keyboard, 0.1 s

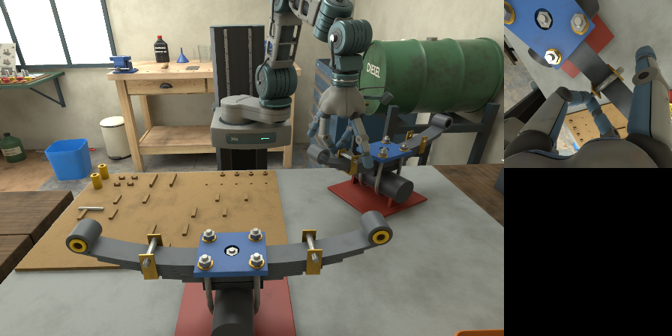R 210 326 726, 0 100 0, -89 0 -45, 0, tips 0 -5 155, 107 0 151, 0 7 156, -106 0 151. Base. Camera 487, -1 46 89, 100 2 0

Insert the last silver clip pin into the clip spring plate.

> a1 r5 w2 thumb 0 -19 10 index 6 0 -4 middle 0 24 17 ring -8 0 -5
